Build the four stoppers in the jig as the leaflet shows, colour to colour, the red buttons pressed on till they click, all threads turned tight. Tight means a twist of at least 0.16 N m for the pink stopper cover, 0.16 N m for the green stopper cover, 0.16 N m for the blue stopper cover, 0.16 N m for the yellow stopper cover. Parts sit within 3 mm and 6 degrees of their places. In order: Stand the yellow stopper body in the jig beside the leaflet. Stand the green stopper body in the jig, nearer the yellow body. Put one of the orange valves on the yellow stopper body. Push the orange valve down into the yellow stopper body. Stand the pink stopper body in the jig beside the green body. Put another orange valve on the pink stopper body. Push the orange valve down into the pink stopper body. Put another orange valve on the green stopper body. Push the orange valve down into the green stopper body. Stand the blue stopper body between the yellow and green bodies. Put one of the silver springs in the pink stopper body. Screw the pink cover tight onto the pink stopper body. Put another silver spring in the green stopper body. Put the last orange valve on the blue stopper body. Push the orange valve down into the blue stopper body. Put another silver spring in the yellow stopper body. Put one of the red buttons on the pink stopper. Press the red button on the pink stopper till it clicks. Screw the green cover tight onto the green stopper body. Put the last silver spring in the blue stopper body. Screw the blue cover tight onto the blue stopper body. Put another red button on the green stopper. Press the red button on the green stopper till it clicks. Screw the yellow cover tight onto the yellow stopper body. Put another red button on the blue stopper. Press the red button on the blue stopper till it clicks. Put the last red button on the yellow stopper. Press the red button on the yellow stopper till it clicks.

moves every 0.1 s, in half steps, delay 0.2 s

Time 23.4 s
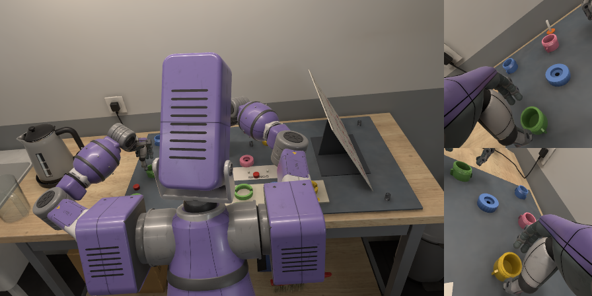C536 R472703518500600500420500560054t515512624i524581625m506581625r490540566e530658442 L404698498500600500499500400053t515487624i524419625m506419625r490460566e363665412

Rt500508499i500497499m500497499r500500498
R500502500t500503500i500496500m500496500r500500499
Rt500504500
Rt500498500i500501500m500496500r500500501
Rt500504500i500499500m500499500
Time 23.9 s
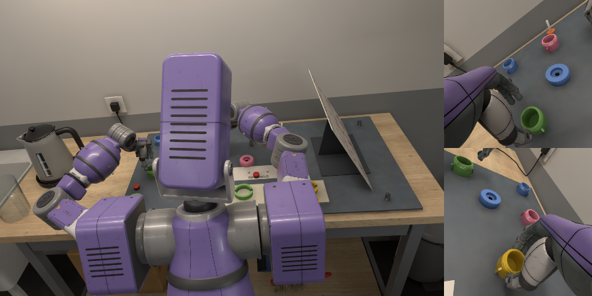C536 R472706518500600500420500560040t515519624i524575625m506574625r490540565e530660442 L404698498500600500499500400053t515487624i524419625m506419625r490460566e363665412

Rt501511498i499495499m500497499r500500498
R500498498500502500500t501518497i499492499m500494498r500500497
R500484494500508500500i499492499m500493498r500500497 L498504500
R501470488500518500500t501517496i499490498m500492497r500500497 L498506500
R501468478500532500500r500500497e546476494 L498506500
R502472470500546502500r500500497
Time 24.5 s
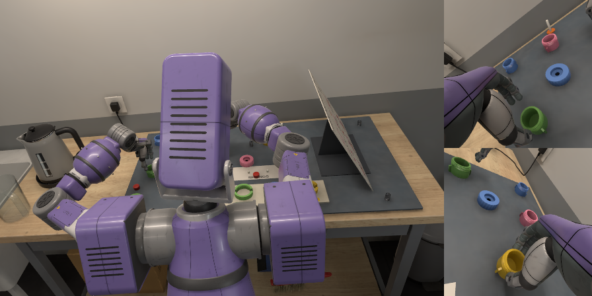C536 R472704517500600500422500563037t515521624i524575625m506573625r490540563e532659442 L404699498500600500499500400053t515487624i524419625m506419625r490460566e363665411

R502470462500558502500m500492498r500501497 L500500500
R502466454498566500500
R503466446498570500500r500501497
R507462440500574502500
R515460433500574502500e502466500
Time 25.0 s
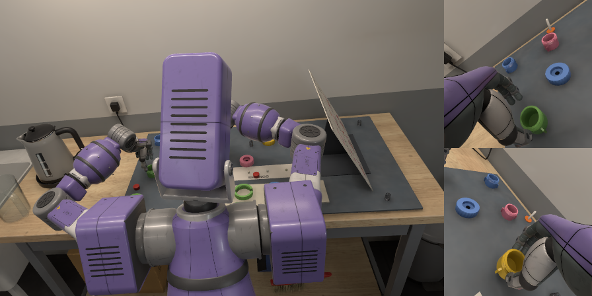C536 R473695507500600500462500593037t515521624i524574625m506573625r490541558e543653440 L404699498500600500499500400053t515487624i524419625m506419625r490460566e363666411

R520464427498572500500r500501499e492466502
R528468422498568500500e496472500
R536470420498566500500e496478500
R552474421496564500500e510462493
R566482424496558498500e525444485
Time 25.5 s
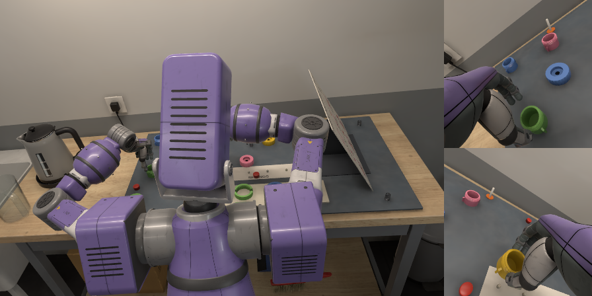C536 R479686488499600502528499596037t515521624i524574625m506573625r490542556e544645440 L404699498500600500499500400053t515487624i524419625m506419625r490460566e363666411

R585492434498552498500e543430474
R597504443496544498500e556428459 Le500498500
R608510452496534500500e567430446
R612518458496524500500e573446438
R612520462496516500500e581474434
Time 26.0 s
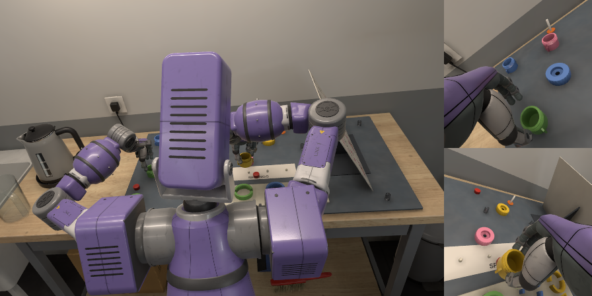C536 R500683470500600502569499573037t515521624i524574625m506573625r490542556e554630434 L404699498500600500499500400053t515487624i524419625m506419625r490460566e363665411

R612524466498510500500e587508431
R611528468498506500500e588532427
R608530466e586536417
R599530469e570542420
R583530474e556546427
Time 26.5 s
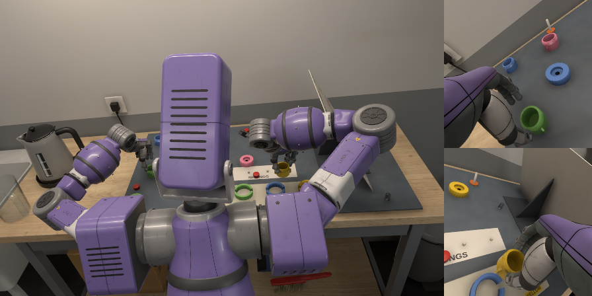C536 R531690461499600501577500564037t515521624i524574625m506573625r490542556e577627415 L404699498500600500499500400053t515487624i524419625m506419625r490460566e363665411

R559530481500500498500e539542446
R537528488e524530465
R518516495e511514483
Re504504496
R500500500
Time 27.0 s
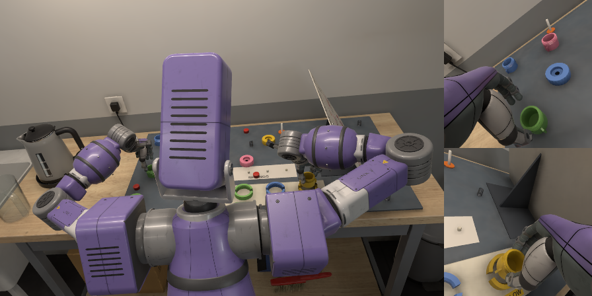C536 R548698455500600500577500564037t515521624i524574625m506573625r490542556e591637397 L404699498500600500499500400053t515487624i524419625m506419625r490460566e363665411

hold
hold
R498504500
R498510500
R498512500
R498510500
